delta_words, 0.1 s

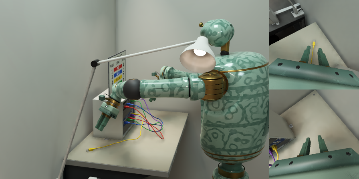R 115 582 2069, -39 87 31, 61 -1 79, 26. L -171 600 1613, -48 82 -31, -52 2 86, 26. Base. Camera 1534, 0 24 97, 100 0 0

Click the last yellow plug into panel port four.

R right 0 L left 18 down 38 near 8 ccw 3 tipleft 1 B500500500
